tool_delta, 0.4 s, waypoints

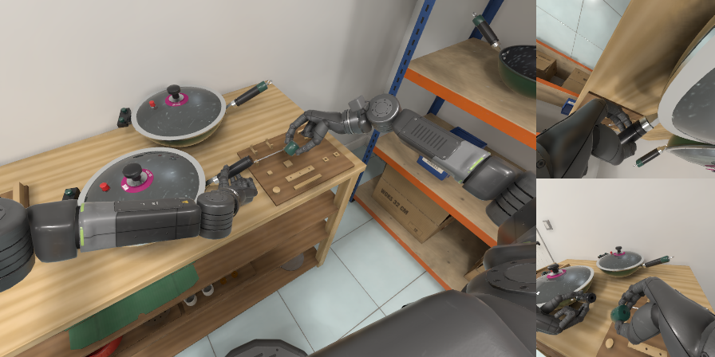R 69 470 507, -64 71 -29, -53 -14 84, 23, tips 15 26 124, 24 65 126, 7 64 125, -10 43 56, -22 42 51. L -98 527 456, -18 5 98, -47 -88 -4, 24, tips 15 -27 124, 24 -66 125, 6 -65 125, -10 -43 55, -22 -42 51. Base. Head -22 50. Camera 632, 0 77 64, 100 0 0

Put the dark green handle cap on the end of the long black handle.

R541509534472523480486t502517495i498490497m500492497r500500500l500500500 L500500500500500500485t502485496i499505499m499509497r500501500l500500500 B500500500
